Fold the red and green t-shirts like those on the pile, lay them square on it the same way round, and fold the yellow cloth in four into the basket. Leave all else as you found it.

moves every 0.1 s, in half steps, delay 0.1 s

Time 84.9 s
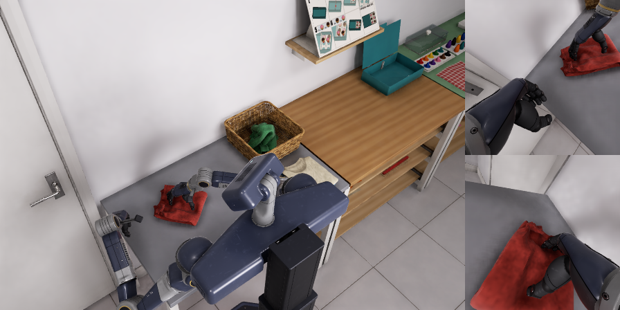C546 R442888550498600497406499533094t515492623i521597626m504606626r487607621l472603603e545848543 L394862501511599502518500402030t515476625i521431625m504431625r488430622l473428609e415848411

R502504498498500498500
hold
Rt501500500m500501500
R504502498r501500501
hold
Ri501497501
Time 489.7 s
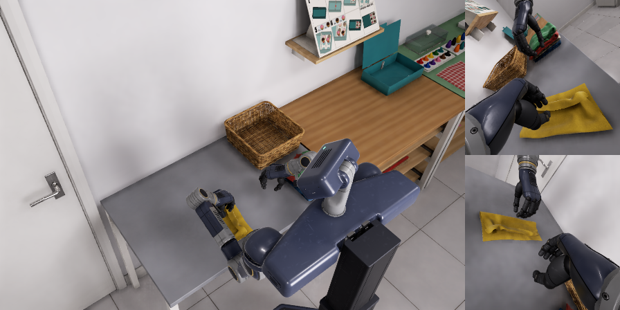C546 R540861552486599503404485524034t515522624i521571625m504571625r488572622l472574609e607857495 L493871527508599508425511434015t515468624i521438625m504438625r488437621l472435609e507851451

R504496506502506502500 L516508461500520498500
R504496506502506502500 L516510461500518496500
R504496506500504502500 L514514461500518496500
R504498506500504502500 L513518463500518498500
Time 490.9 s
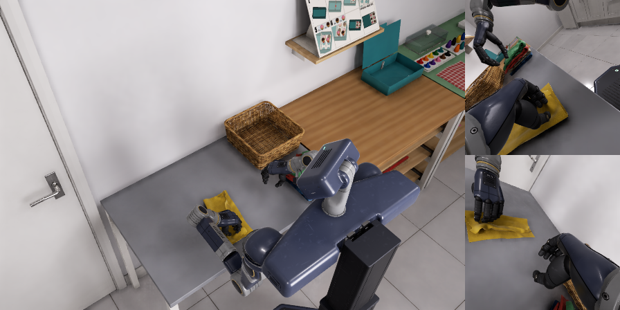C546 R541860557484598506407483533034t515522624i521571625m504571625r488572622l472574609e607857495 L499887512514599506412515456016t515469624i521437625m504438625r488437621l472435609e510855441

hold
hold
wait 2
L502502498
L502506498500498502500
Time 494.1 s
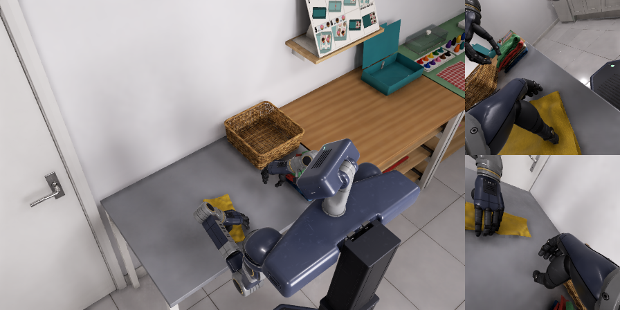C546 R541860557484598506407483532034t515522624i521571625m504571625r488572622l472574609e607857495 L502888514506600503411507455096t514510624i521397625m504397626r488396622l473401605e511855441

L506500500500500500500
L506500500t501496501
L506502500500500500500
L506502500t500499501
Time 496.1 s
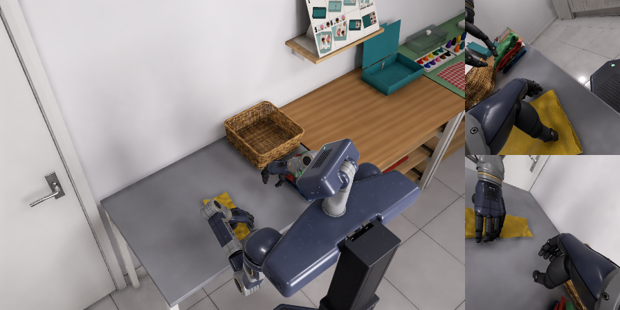C546 R541860557484598506407483532034t515522624i521571625m504571625r488572622l472574609e607857495 L507889516503600501411504455095t516507623i521397625m504397626r488396622l473400605e512855441

L504500502
L506502502
L506502500
Lt499499501
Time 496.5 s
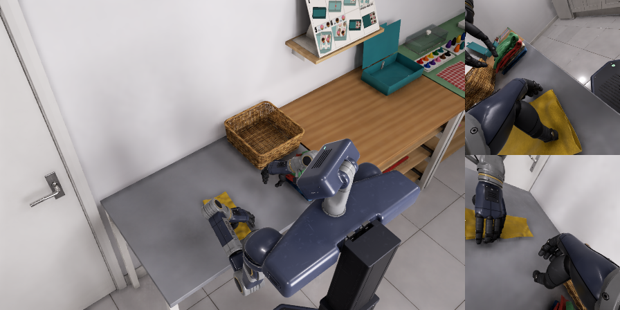C546 R541860557484598506407483532034t515522624i521571625m504571625r488572622l472574609e607857495 L508889517503600501411504455095t516507623i521397625m504397626r488396622l473400605e513855441

L502500498
hold
hold
R498498498500502500500t500499500i500501500m500501500r500501500l500501500 L500494498t500498500
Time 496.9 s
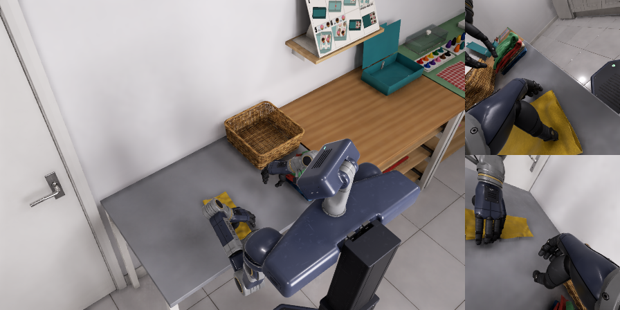C546 R542860557484598506407483532034t515522624i521571625m504571625r488572622l472574609e607857495 L508889517503600501411503455095t515507624i521397625m504397626r488396622l473400605e513855441

L500484498
R492500494500504500500 L498466498t500501500
R486500491500506498500 L498452498t500503500
R477498485500512496500 L492442492502498498500t500504500
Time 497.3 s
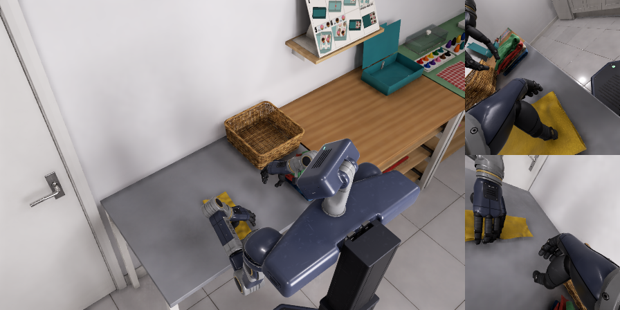C546 R540860557484599506408483535036t515521624i521572625m504572625r488573622l472575609e607858494 L508884517504600501411504455095t515507624i521397625m504397626r488396622l473400604e512855443

R467498483498516496500 L483438483502494496500t500502500
R459502478498520498500 L469446473504488492500
R455502478498522496500 L459460462508482488500
R455502476498522496500 L452470454511478486500
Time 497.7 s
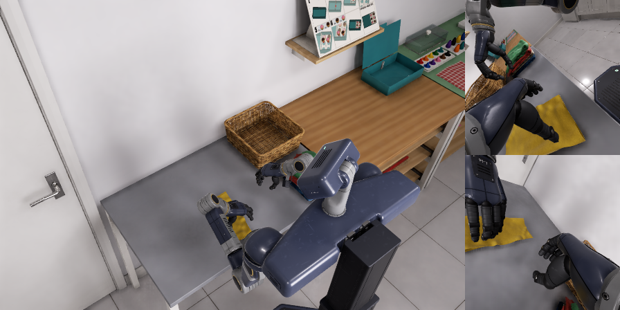C546 R533860553487599506413486547036t515521624i521572625m504572625r488573622l472575609e606857495 L503872513508600505414509450096t515509624i521397625m504397626r488396622l473400604e511855441

R457502476498522498500 L450474452511478486500
R459504478498522498500 L450478454511476484500
R457506478498522496500 L450480454511476484500
R453506476498524496500 L450482454511476486500
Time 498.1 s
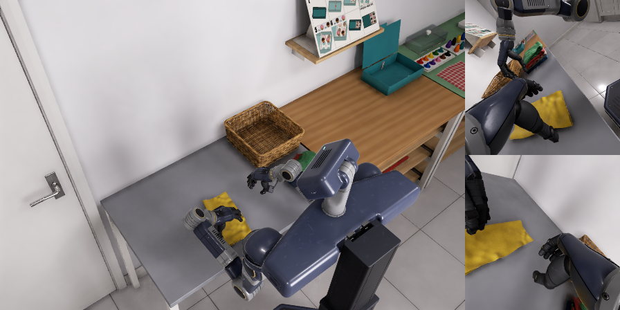C546 R522861548492599506423490563036t515521624i521572625m504572625r488573622l472575609e602857498 L491866502518597517428525435096t515509624i521397625m504397626r488396622l473400604e512857436

R449506476498524498500 L452482456510476488500
R445510474498526498500 L458484458510474488500
R441514472498526498500e459484536 L461486462510474490500
R439518470496526498500 L463488465512476492500
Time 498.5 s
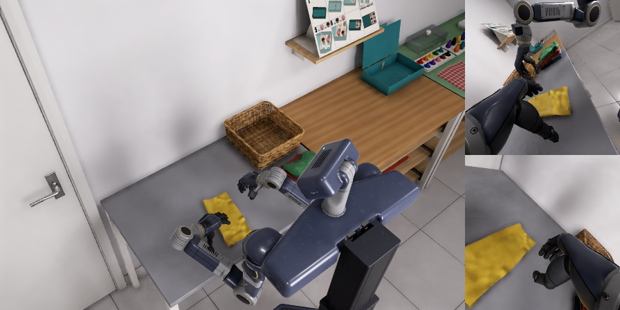C546 R511863543495600506434492575036t515521624i521572625m504572625r488573622l472575609e595854505 L482862495522594528442535426096t515509624i521397625m504397626r488396622l473400604e513857432

R441522474496526498500 L465490467512476492500
R443526474496524498500 L465490467510476492500
R447530474496520498500 L465492467510474494500
R457536478498516500500 L467492471510476496500
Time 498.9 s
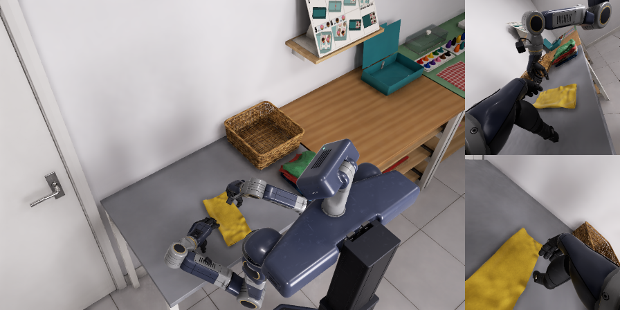C546 R498869538498600503449496586036t515521624i521572625m504572625r488573622l472575609e584850509 L474860488521589540459545421096t515509624i521397625m504397626r488396622l473400604e515858429

R471536485498510500500 L473494473508480496500
R482528491498506500500 L483494481504486498500
R492518496 L490496490502492498500
R498508498
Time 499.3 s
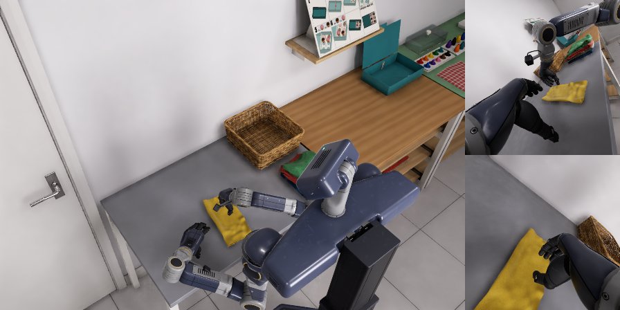C546 R492876535499600502456498590036t515521624i521572625m504572625r488573622l472575609e580849508 L468859483517587547471550418096t515509624i521397625m504397626r488396622l473400604e516858428

hold
hold
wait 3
R504500500 L504500500
hold
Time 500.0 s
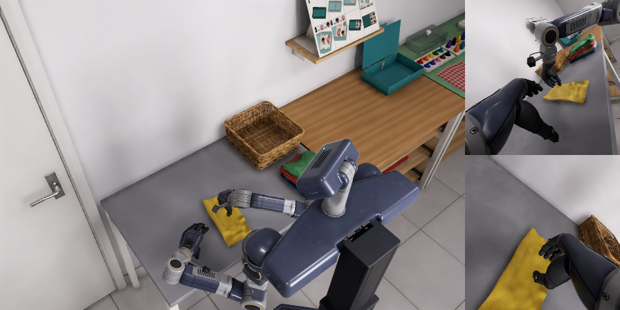C546 R491876535499600502455498589036t515521624i521572625m504572625r488573622l472575609e580849508 L468859483517586547472550418096t515509624i521397625m504397626r488396622l473400604e517858428

R504498500
hold
hold
R502502500t500496500i500504500m500504500r500504500l500504500
R502508500
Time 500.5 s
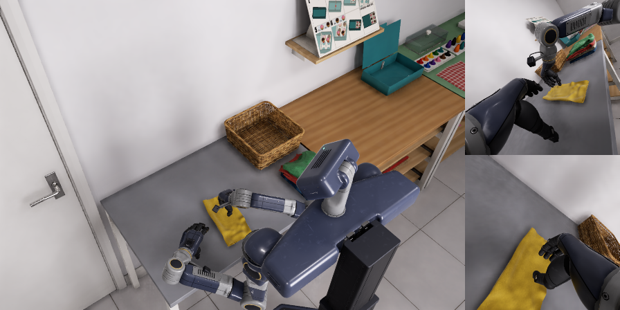C546 R492877535499600502455498589038t515520624i521573625m504573625r488574622l472576609e580849508 L468859483517586547471550418096t515509624i521397625m504397626r488396622l473400604e517858428

R504512498
R504514498
R502516500
R502516500
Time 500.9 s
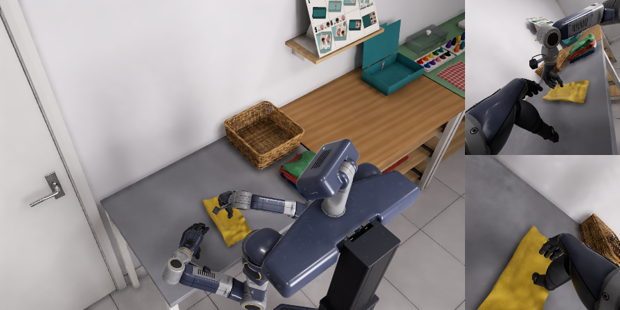C546 R492880535499600502455498589043t515518624i521576625m504576625r488577622l472579609e581850507 L468859483517586547471550418096t515509624i521397625m504397626r488396622l473400604e517858428

R504516498
R504516498
R502516500
R502516500
